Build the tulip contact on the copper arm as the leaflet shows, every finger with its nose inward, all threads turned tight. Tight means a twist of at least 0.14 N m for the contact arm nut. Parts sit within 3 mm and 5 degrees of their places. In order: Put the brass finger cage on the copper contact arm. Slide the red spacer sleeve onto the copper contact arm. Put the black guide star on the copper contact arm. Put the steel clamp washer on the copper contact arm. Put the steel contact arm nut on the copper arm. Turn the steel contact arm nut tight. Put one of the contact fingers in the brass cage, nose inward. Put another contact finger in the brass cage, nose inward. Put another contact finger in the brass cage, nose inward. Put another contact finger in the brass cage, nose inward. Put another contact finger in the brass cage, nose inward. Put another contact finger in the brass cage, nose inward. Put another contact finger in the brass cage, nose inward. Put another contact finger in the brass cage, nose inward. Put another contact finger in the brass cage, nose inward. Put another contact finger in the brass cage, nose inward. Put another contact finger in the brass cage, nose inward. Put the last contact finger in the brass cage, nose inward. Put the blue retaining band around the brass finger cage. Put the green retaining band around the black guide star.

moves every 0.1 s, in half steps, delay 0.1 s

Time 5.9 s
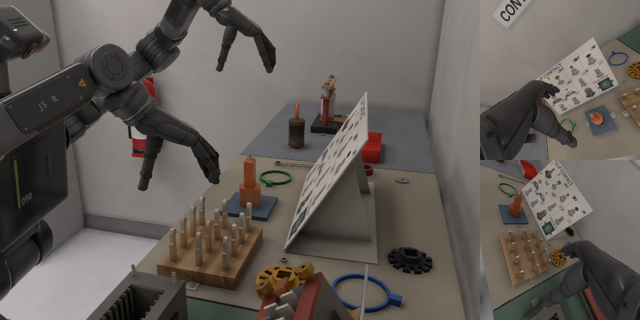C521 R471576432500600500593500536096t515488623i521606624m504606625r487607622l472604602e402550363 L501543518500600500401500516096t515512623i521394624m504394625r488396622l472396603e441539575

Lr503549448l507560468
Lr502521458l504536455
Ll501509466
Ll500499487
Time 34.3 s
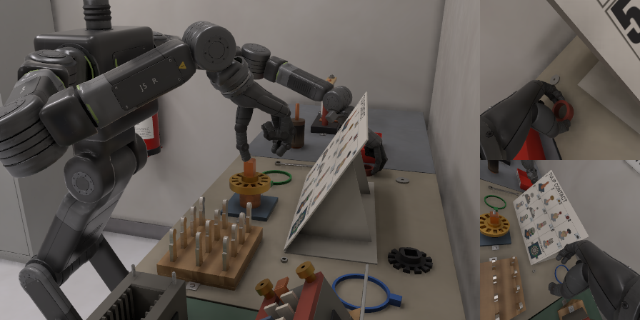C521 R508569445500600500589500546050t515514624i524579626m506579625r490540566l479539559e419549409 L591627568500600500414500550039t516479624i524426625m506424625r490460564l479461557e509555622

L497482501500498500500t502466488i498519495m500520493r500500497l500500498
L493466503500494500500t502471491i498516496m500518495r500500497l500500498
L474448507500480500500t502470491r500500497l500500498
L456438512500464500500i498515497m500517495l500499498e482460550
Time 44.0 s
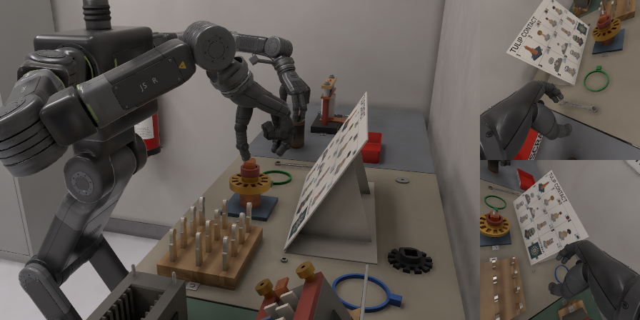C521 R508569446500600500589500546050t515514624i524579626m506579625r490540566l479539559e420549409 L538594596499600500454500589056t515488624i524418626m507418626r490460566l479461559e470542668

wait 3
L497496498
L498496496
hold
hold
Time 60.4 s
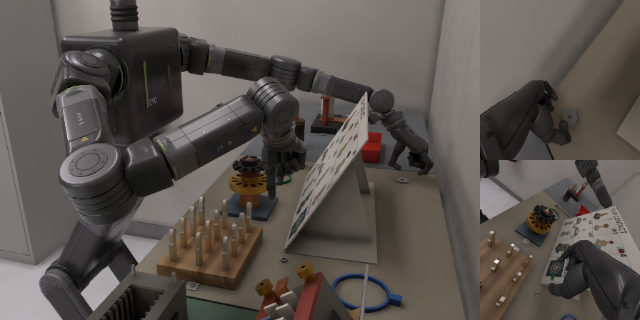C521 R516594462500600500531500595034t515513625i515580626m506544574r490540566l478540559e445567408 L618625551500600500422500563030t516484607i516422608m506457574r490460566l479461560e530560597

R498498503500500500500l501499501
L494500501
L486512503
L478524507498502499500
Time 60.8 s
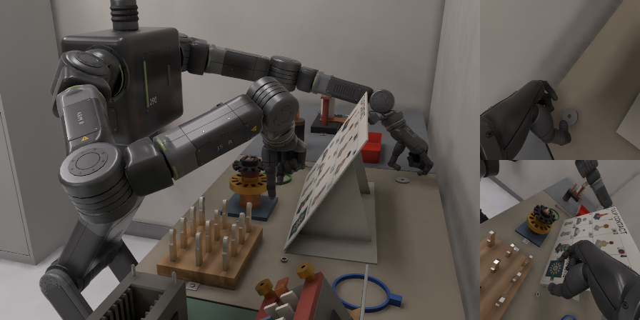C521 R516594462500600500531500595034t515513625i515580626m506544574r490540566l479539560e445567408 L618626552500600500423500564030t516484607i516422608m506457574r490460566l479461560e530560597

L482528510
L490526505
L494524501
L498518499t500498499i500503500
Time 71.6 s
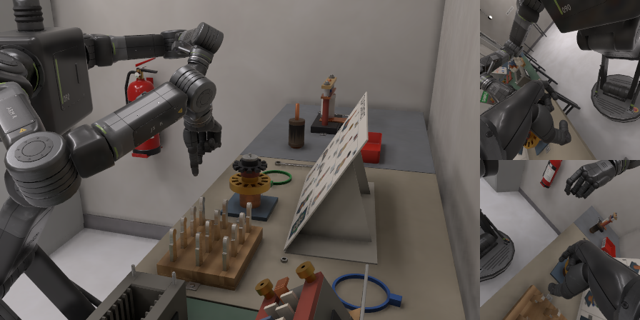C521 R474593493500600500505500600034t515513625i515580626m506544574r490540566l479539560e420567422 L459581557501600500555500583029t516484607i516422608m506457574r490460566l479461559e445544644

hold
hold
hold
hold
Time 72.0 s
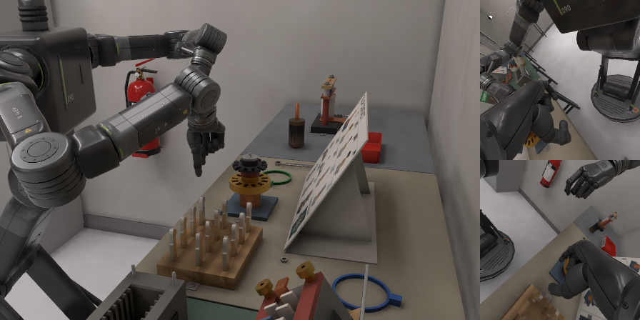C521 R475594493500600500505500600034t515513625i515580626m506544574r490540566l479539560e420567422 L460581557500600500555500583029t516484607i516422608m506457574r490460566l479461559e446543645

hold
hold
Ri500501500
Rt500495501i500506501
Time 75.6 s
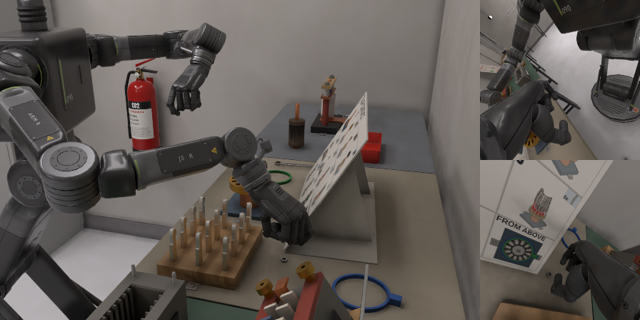C521 R521621450500600500588500453011t518529606i518565607m507543575r490540567l478539559e426574430 L460581557500600500555500583029t516484607i516422608m506457574r490460566l479461559e446543645

hold
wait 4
R498496503
hold
hold
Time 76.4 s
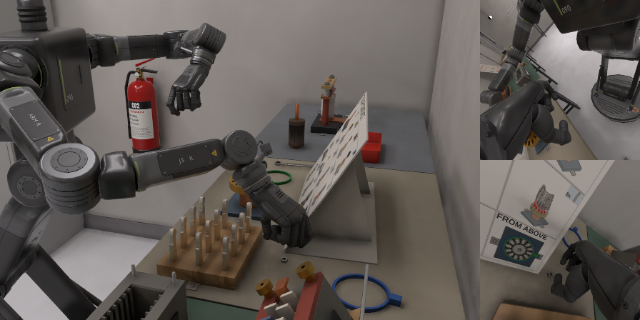C521 R521622451500600500588500453011t518529606i518565607m507543575r490540567l478539559e426574430 L460581557500600500555500583029t516484607i516422608m506457574r490460566l479461559e446543645

hold
R496526502500504500500
R494552501500506500500
R494558501498504499500e498518511
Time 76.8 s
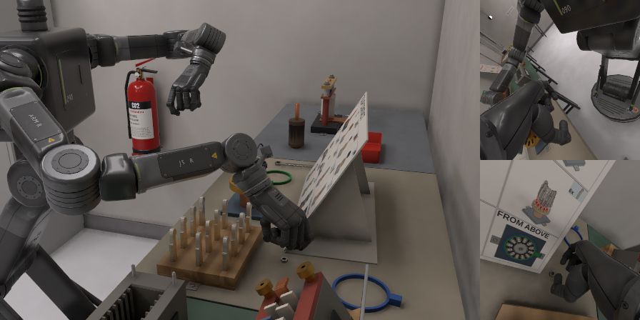C521 R520626451500600500587501451011t518529606i518565607m507543575r490540567l478539559e426575431 L460581557500600500555500583029t516484607i516422608m506457574r490460566l479461559e446543645

R497544501t500502501i500498501
R497522501t500504501i500496501
R496506502t500504500i501495500
R496506502t500503500i501495500
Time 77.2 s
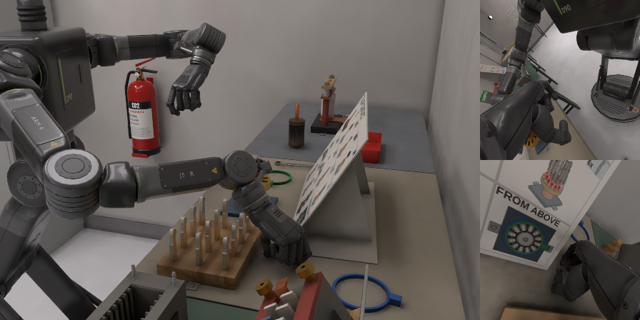C521 R520633451501600500587499450007t518531606i518563607m507543575r490540567l478539559e425578432 L460581557500600500555500583029t516484607i516422608m506457574r490460566l479461559e446543645

Rt500502500i500496500
Ri500496501
Rt500498500i500500501r500500499
Rt500501499i500499499m500500498r500500498l501501499
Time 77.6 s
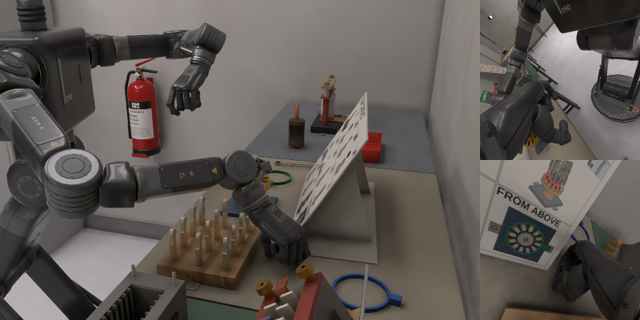C521 R521633451501600500587499450003t517533606i518558607m507543575r490540566l478539559e426578432 L460581557500600500555500583029t516484607i516422608m506457574r490460566l479461559e446543645

R494504501i500498499m500500497r500500497l501501497
R494496501t500503499m500500497r500500497
R494488501i501497500m500500497r500500497l500500497
R497480501t501503499m500500497r500500497
R497472501i501496499m500500497r500500497l500501498
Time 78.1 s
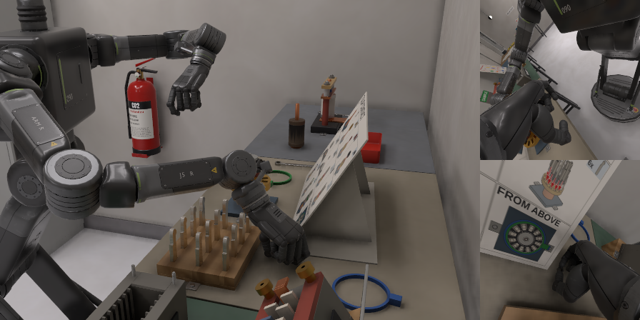C521 R520633451500600500587499450002t517534605i518558607m507544571r490540563l479539556e425578432 L460581557500600500555500583029t516484607i516422608m506457574r490460566l479461559e446543645

R497454501m500500497r500500497l501501498
R498432503500496500500t500503499i500496498m500500497r500501498l501501498
R497404512500488500500m500500497r500501498l500501498
R491388521500478500500e504456479
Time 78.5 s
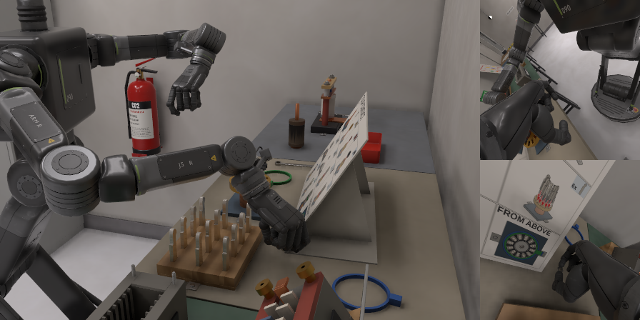C521 R520624451500600500587499451002t518534606i519558608m507544567r490540559l479540553e426575430 L460581557500600500555500583029t516484607i516422608m506457574r490460566l479461559e446543645

R485392541500456500500e499456476
R477412561500436500500i501496498m500501499r500501499e495462478
R472442582502422501500
R469466595502416501500
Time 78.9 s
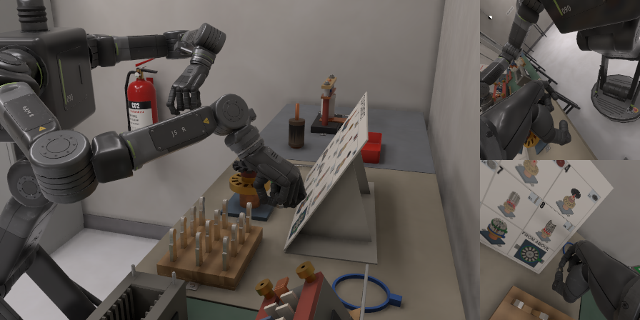C521 R518603459501600499598499479002t518534606i518558608m507544565r490541558l478541552e425566426 L460581557500600500555500583029t516484607i516422608m506457574r490460566l479461559e446543645

R469478606500420500500
R468474615500426500500
R467472620502432501500
R468474618502438501500
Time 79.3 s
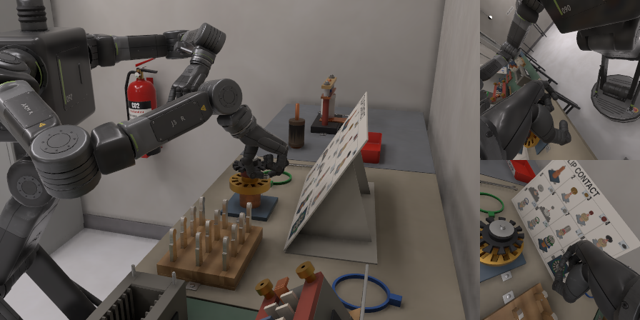C521 R512596481500600499593500536002t518534606i519558608m507545564r490542557l478541552e427565427 L460581557500600500555500583029t516484607i516422608m506457574r490460566l479461559e446543645

R468476618501438498500
R472478608500440500500
R481492581502454501500
R487504553502470501500
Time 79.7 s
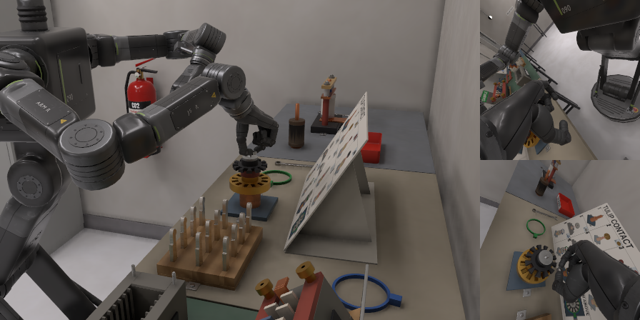C521 R506592505500600500568500574002t518534606i519558608m507545564r490542557l478541552e436565436 L460581557500600500555500583029t516484607i516422608m506457574r490460566l479461559e446543645

R491510525502486501500
hold
hold
hold
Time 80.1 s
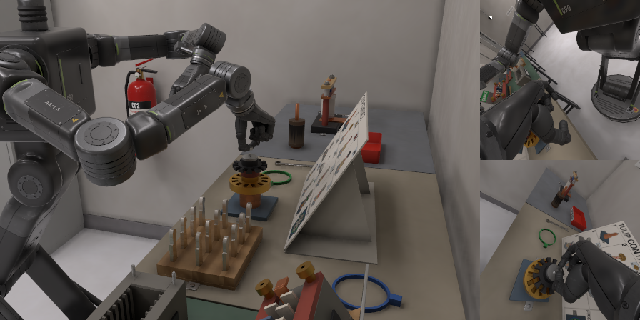C521 R505593513500600500557500582002t518534606i519558608m507545564r490542557l478541552e438566440 L460581557500600500555500583029t516484607i516422608m506457574r490460566l479461559e446543645

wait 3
R498498499
hold
R498498499
hold
hold
R497504501498500499500
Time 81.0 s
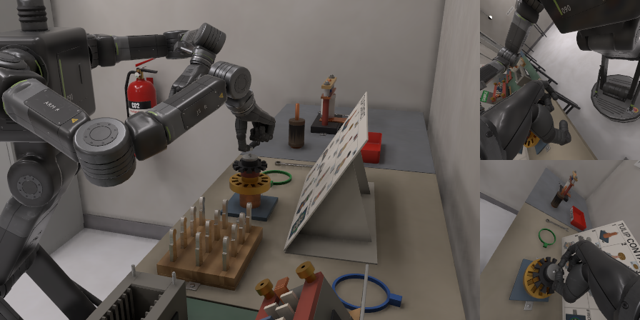C521 R505593512500600501557500582002t518534606i519558608m507545564r490542557l478541552e438566440 L460581557500600500555500583029t516484607i516422608m506457574r490460566l479461559e446543645

R497508501
R497508501
R497506501
R498506499
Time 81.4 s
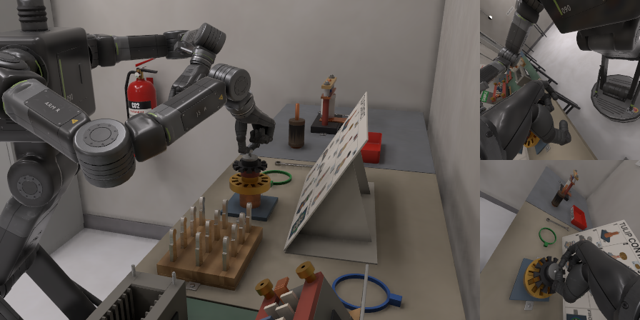C521 R505594512500600500557500582002t518534606i519558608m507545564r490542557l478541552e438567440 L460581557500600500555500583029t516484607i516422608m506457574r490460566l479461559e446543645

R498504499
R498502499
R497502501500504500500
R498502499500522500500e495496492
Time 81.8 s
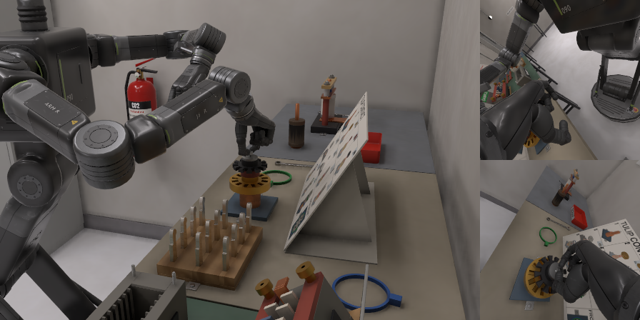C521 R505596512500600500557500582002t518534606i519558608m507545564r490542557l478541552e438567440 L460581557500600500555500583029t516484607i516422608m506457574r490460566l479461559e446543645

R498500499500546500500
R498500499498572499500
R497502498500590500500
R497502498500602500500
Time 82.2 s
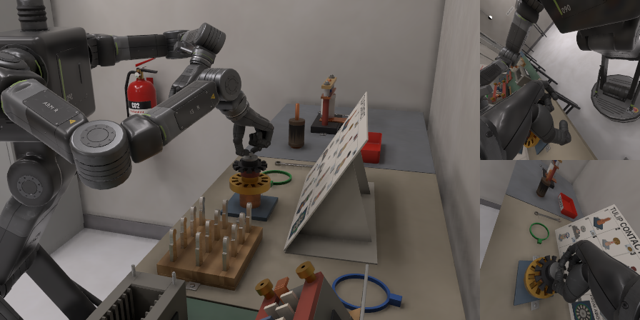C521 R505596512500600499579500561002t518534606i519558608m507545564r490542557l478541552e437567439 L460581557500600500555500583029t516484607i516422608m506457574r490460566l479461559e446543645

R497502498500606500500
R497500501500606500500
R497502501500602500500t500502500r500501500
R497500501499578502500t500501500i500499499
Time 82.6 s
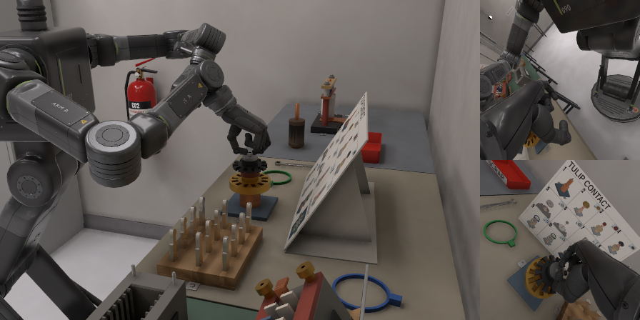C521 R504596512500600500600500491002t517534606i519558608m507545564r490542557l478541552e442569447 L460581557500600500555500583029t516484607i516422608m506457574r490460566l479461559e446543645

R497500501499548502500t501500500i500501500r500499500
R498500499499522502500t501499500i500502500r500499500
Rt501497500i500502500
Ri500502500
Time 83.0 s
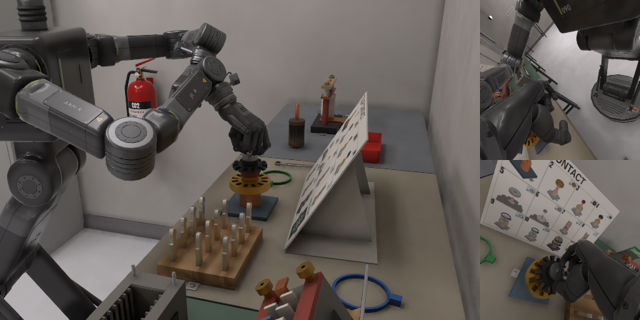C521 R504596512500600500588500453003t517533606i519559608m507545564r490541558l478541552e446571457 L460581557500600500555500583029t516484607i516422608m506457574r490460566l479461559e446543645

hold
R497500501500496500500
R497498501500462500500e490490465
R498498499500422500500
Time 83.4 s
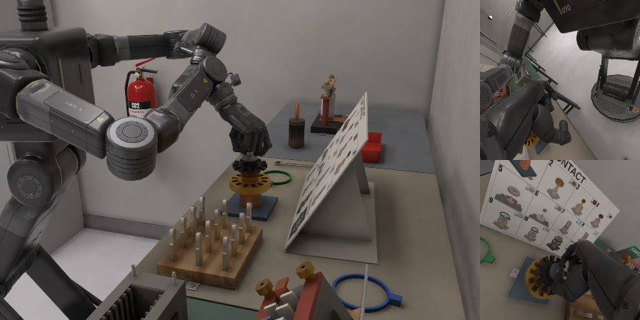C521 R504596512500600500588500453007t518531606i519561608m507545564r490541558l478541552e446571457 L460581557500600500555500583029t516484607i516422608m506457574r490460566l479461559e446543645

R499496494500400500500t500501500i500501500m500499504r500500502l500499502
R499496497500394500500i499501500m500500506r500498503
R500496500503394499500m500500506r500499506l500498505
R502498501503396499500m500500504
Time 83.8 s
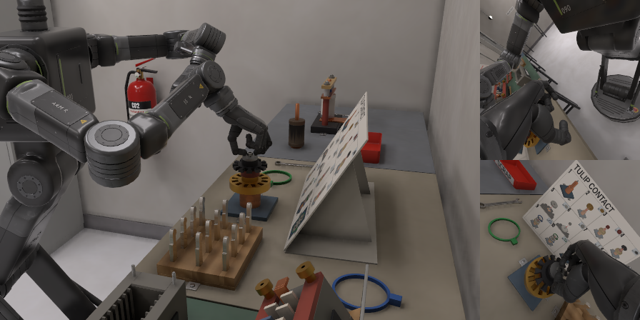C521 R504597512499600498599501516006t518531606i518561608m507544568r490541559l478540554e440569444 L460581557500600500555500583029t516484607i516422608m506457574r490460566l479461559e446543645

R502496501503396499500l501499502
R501494503503398499500r500500502l501500502
R498496503503398499500m499500502
R498496503501396498500t499502500i500499500r500500502l500500502
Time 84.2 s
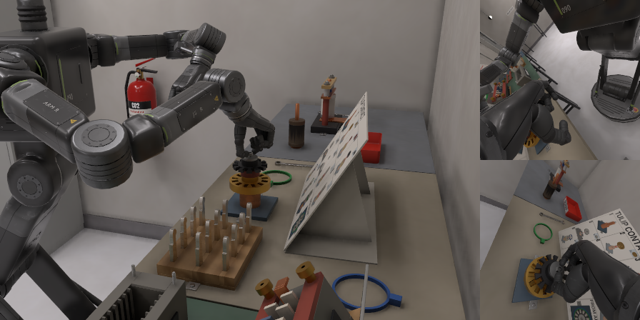C521 R505597512499600499561501579006t518532606i518562608m507544572r490540564l479539558e438567440 L460581557500600500555500583029t516484607i516422608m506457574r490460566l479461559e446543645

R498496503501396498500t500505500i501495500
R497496505501402498500t500505500m500500501
R498498503501460498500t500502500i500497500
R498498499500542500500t500501498i500499498r500500499
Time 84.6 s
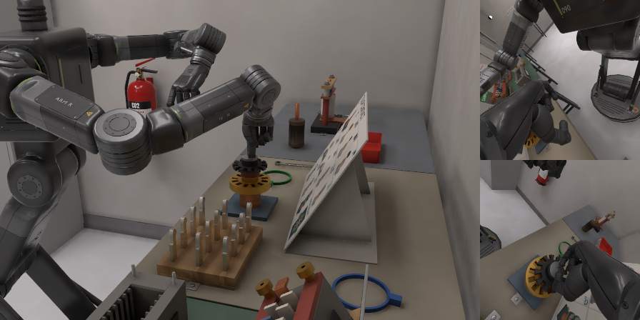C521 R505596513500600500491500600002t518534607i519559608m506544574r490540566l479539560e445564451 L460581557500600500555500583029t516484607i516422608m506457574r490460566l479461559e446543645

R496500495498588499500t500505496i500497497m500500497r500500497l500501498e463512435
R496498495498598499500t501508496i501494497l501500497
R497498498500600500500t501507497m500500497r500500497l501501497
R497498498501600498500t501507497i501493497m500500497r500500497l501501497
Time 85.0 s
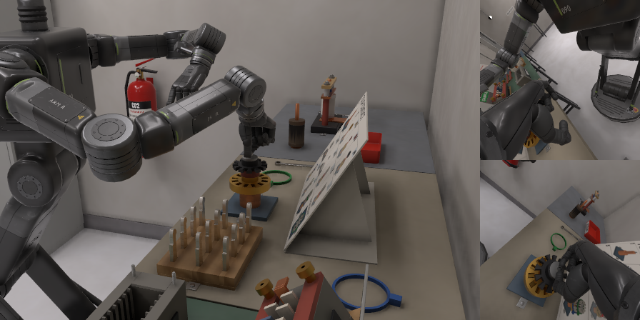C521 R505596512500600499537501593002t517534606i518559607m506544572r491540564l479539558e440565442 L460581557500600500555500583029t516484607i516422608m506457574r490460566l479461559e446543645

R496500499501600498500i501493497m500500497
R496500499500600500500t501508497m500500497r500500497l500500498
R497500501500600500500m500500497l500500498
R497500501498600499500m500500497r499500497l500500498
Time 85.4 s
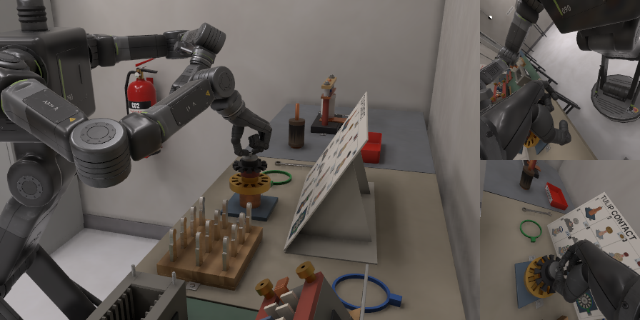C521 R504596512500600500590501544002t517534606i518559608m506544568r491540560l479540555e438566439 L460581557500600500555500583029t516484607i516422608m506457574r490460566l479461559e446543645

R497500501498602499500
R497500501498600499500t501507497i501494497m500500498l500500499
R497500501498578499500t501503499i501497499m500500499r500501500
R499500502497548501500t500499500i500501500m500500501r501500501l500500501
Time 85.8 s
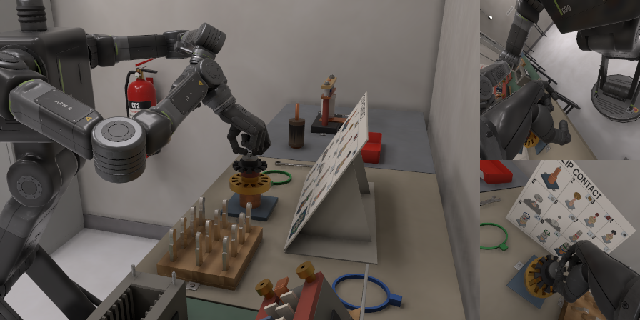C521 R504596512500600500596500474002t517534606i518558608m506544565r490540558l479540553e444568450 L460581557500600500555500583029t516484607i516422608m506457574r490460566l479461559e446543645

R499500502499524502500
Rt500498500i499502500
Rt501498500i500502500
Ri500502500
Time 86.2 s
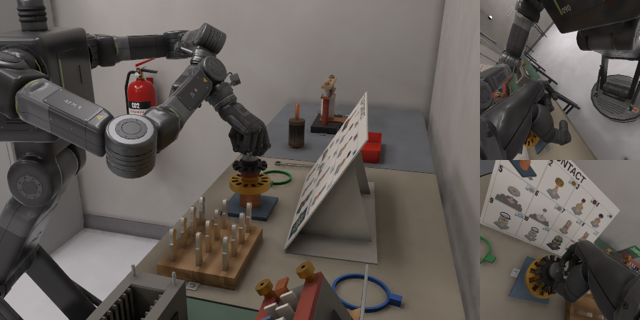C521 R504596512500600500588500452004t516533606i518560608m506544566r491540559l478540553e446569456 L460581557500600500555500583029t516484607i516422608m506457574r490460566l479461559e446544645

R498498499498498499500
R498498499498464499500e490490467
R501498498500420500500
R501496496500394500500i500501500m500500502r500500501l501500501
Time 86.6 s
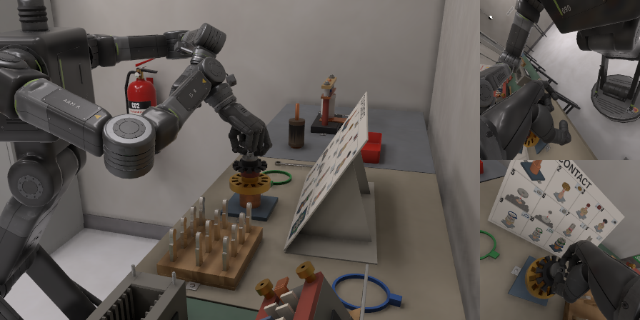C521 R504597512500600499595500469006t517531606i518561608m506544566r491540559l478540553e445568454 L460581557500600500555500583029t516484607i516422608m506457574r490460566l479461559e446543645

R499496497502386501500t500501500
R498496499503392499500
R500498500503396499500e482476462
R501498503501400498500
